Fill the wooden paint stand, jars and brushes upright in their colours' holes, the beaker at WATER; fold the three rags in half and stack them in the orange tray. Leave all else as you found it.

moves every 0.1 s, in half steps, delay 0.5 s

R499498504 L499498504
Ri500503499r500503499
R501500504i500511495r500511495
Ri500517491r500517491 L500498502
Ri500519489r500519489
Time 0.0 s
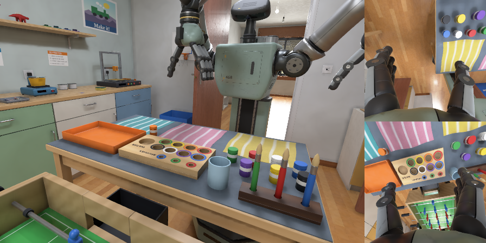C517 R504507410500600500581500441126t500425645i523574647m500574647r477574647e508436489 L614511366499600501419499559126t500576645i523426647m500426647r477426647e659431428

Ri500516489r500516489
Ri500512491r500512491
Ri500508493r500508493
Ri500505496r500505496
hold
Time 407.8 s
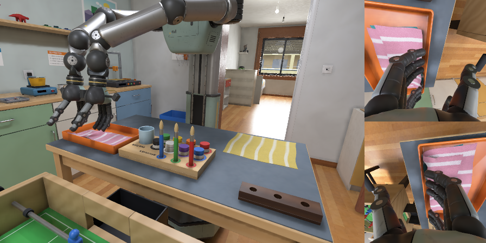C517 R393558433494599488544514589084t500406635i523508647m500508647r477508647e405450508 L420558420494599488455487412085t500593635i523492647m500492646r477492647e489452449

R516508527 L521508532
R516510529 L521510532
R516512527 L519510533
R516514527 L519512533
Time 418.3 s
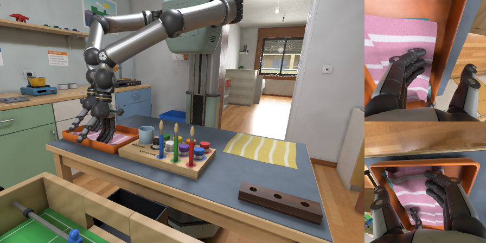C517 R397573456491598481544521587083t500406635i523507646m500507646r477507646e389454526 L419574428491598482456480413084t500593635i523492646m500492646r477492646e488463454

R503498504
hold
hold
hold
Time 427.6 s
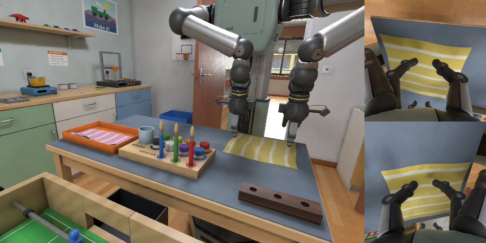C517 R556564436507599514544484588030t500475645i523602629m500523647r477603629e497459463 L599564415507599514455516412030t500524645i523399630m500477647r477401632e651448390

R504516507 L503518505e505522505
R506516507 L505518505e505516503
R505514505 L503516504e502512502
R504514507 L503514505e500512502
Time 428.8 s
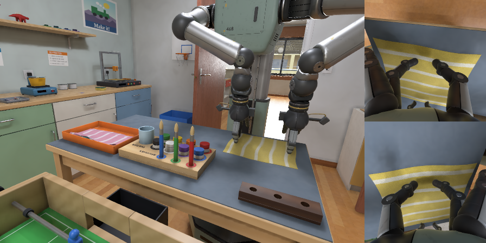C517 R558572438507599514544484588030t500475645i523602629m500523647r477603629e499464463 L600572416507599514455516412030t500524645i523399630m500477647r477401632e652454392

R501502504 Lt500501500
hold
R501502504 L501502504
hold
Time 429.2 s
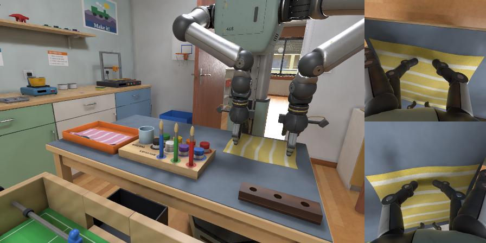C517 R558573438507599514544484588030t500475645i523602629m500523647r477603629e500465464 L600574416507599514455516412030t500524645i523399630m500477647r477401632e651455391

Lt500502500
L501502504
Rt500500501
L501502506t500503501
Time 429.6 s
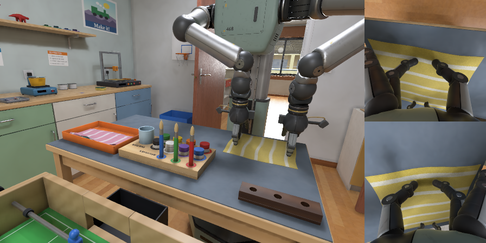C517 R558574438507599514544485588030t500475645i523602629m500523647r477603629e500466464 L600574416507599514455515412029t500524645i523399630m500477647r477401632e651455392

R501502506
R504502509 L504502509
R505502513 L504502511
R505504515 L505502515t500502501
R506504517502500500500 L505502515t500501501
R508504517 L508504517t500499501
R508504517t500504499 L508504517
R508504519t500505499 L508504519t500496500
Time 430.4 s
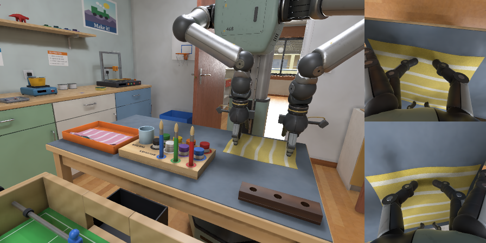C517 R558574438507599513544485589030t500475645i523602629m500523647r477603629e500466464 L601574416507599513455515412030t500525644i523399630m500477647r477401632e651455392

R506504519t500506499 L508506519t500494499
R506504517t500507499 L508506519t500493499
R506504517 L510506518t500492499
R505504515t500507499 L510506516t500491499
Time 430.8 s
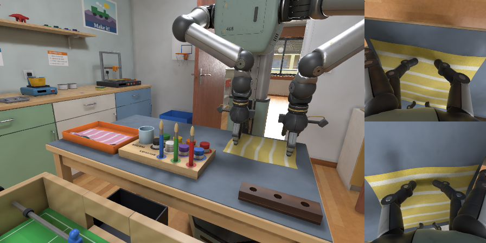C517 R559574439506599513544486589034t500472646i523602629m500523647r477603629e500466464 L601574417506599513456514412035t500529646i523399630m500477647r477401632e652455392

R504504511
Rt500506499 L507504513t500492499
Lt500493499
Rt500505499 Lt500494499
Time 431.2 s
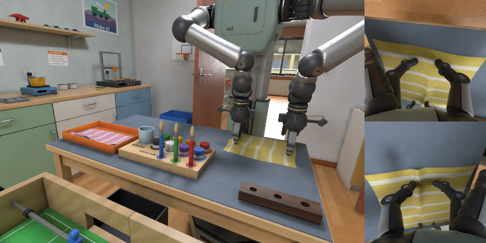C517 R560574441506599513544486588033t500473645i523602629m500523647r477603629e499466464 L602574419506599513456514412035t500529646i523399630m500477647r477401632e653456392

R502502508 Lt500495499
R502502508
Rt500502499 Lt500497499
L503502505t500498499
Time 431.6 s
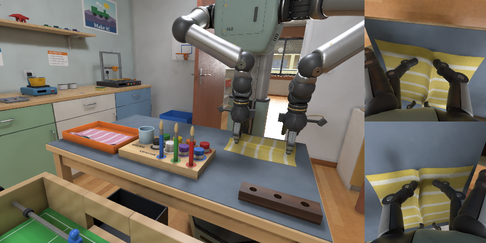C517 R561574442506599513544486588030t500475645i523602629m500523647r477603629e499467464 L602574420506599513455514412031t500525645i523399630m500477647r477401632e653456392

Rt500499500m500502500 L503502505500500500500t500500499m500499500
R501498506498500500500t500494500m500505500 L503500505498500500500t500506500m500495500
R502496508495500503500t500491500m500507500 L504496507494500501500t500510500m500493500
R501492506489500504500t500490500 L501492506491500504500t500511500
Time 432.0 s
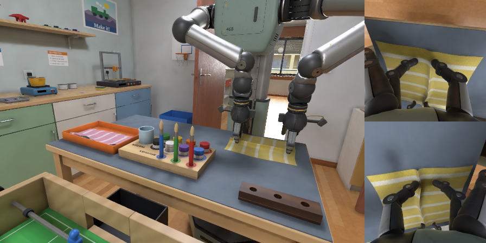C517 R561574443506599513544485588027t500478644i523602629m500523647r477603629e500467464 L603574421506599514455515412027t500521645i523399630m500477647r477401632e653456392

R501490506485500507500t500494501 L501490506487500507500t500508500
R502492508485502507500 L502492508483500508500t500503501
R504496509485500507500 L502496508484500510500
R502500508483500508500 L501500506484500510500
R501502506485500507500 L501502506485500507500
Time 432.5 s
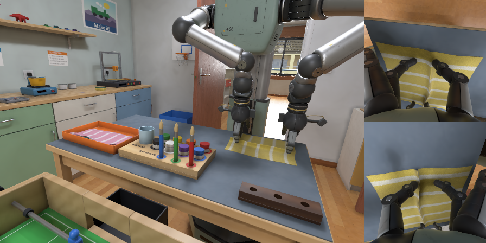C517 R561574443505599512544487589035t500474644i523602629m500527647r477603629e499467464 L603574421506599512455513411034t500525644i523399630m500473647r477401632e654456393

R501504506491500506500 L501504506489500504500e515512511
R501506506495500503500 L501504504
R501506504 L501504504496500501500
R500504502498500500500 L500504502498500500500
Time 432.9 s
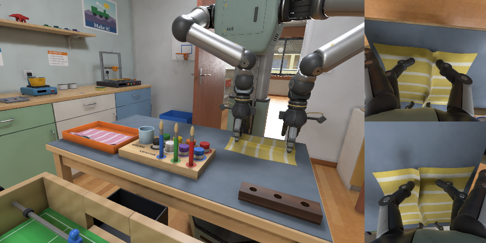C517 R561573444500600501545499589044t500468645i523602629m500530647r477603629e499466464 L603573422500600501455501411044t500532645i523399630m500470647r477401632e658456395

hold
R500502502 L500502500
hold
hold
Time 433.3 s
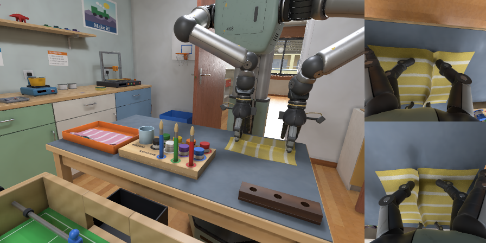C517 R562574444496600493545508589044t500468645i523602629m500530647r477603629e501466464 L604574422496600493455492411044t500532645i523399630m500470647r477401632e661458397

R498500500 L498502500m500499501
R498500498 L498502498
R497502496 L497502495
R494502493 L494502493
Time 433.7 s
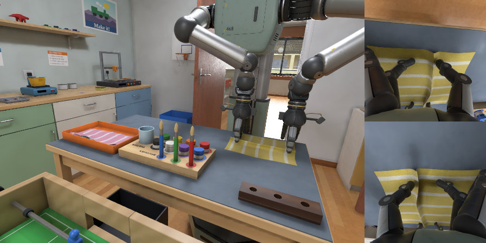C517 R562574445496600492545509589044t500468645i523602629m500530646r477603629e501467464 L604575423496600493455492411044t500532645i523399630m500471646r477401632e662458397

R494502491m500498501 L494502491m500500501
R494502491 L494502491
R494502491m500495500 L494504489m500503501
R494504489m500493500 L494504489m500505501
R492504489 L493504487m500507501
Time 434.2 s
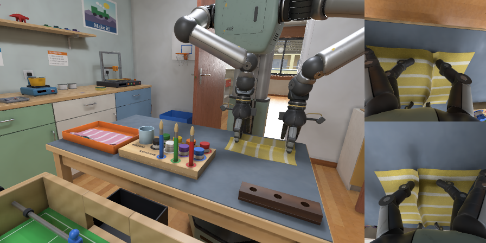C517 R562574444496600493545508589046t500468645i523602629m500532646r477603629e501467464 L604575422496600493455492411045t500532645i523399630m500469646r477401632e661458397

R491504488m500491499 L493504487m500510500
R492504489m500489499 L491506486m500512499
R492504489 L491506486m500514499
Rm500490499 Lm500517498
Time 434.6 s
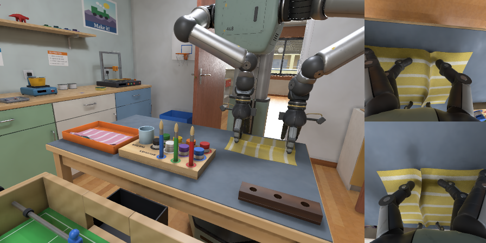C517 R561574443496600493545508589049t500468645i523602629m500534647r477603629e501466464 L603574421497600493455493411050t500532645i523399630m500464647r477401632e661458396

R494502493 L494506489m500520498
R495502495m500492499 Lm500521497
L494504491m500521497
Rm500497499 Lm500517497
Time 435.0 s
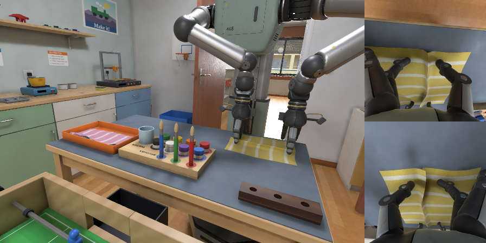C517 R560574441497600493545508589047t500468645i523602629m500533647r477603629e501466464 L602574420497600494455494411054t500532645i523399630m500460648r477401632e660458396

Rm500498499
Rm500499500 Lm500499500
Rm500501500 Lm500490502
Rm500502500 Lm500488502
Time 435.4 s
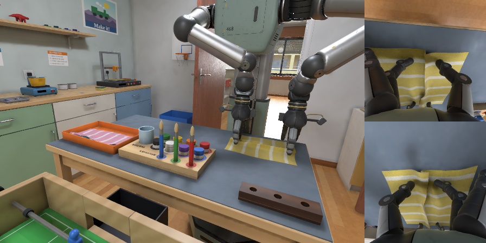C517 R560574440496600493545508589040t500468645i523602629m500526646r477603629e501466464 L602575418497600494455493411043t500532645i523399630m500471646r477401632e660458396

L499498504m500490502
Rm500503501 Lm500491502
Rm500504501 Lm500491502
Rm500505501 L501500504m500490502
